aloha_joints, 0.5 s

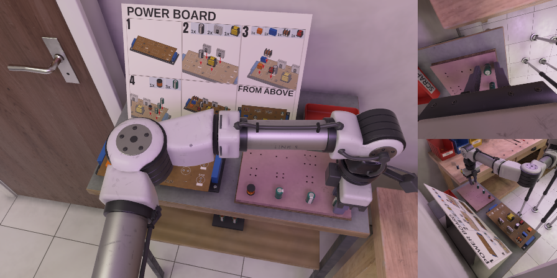R joints -32 97 89 95 -97 -90 8, 753 -147 34, 0 0 -100, -95 -31 0, 30. Torso joints 612. Camera 376 -95 675, 49 33 -80, 49 -87 -6
[-0.558, 1.685, 1.561, 1.666, -1.686, -1.573, 0.147, 0.27, 0.612]

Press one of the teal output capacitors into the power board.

[-0.559, 1.678, 1.566, 1.669, -1.678, -1.567, 0.146, 0.06, 0.612]
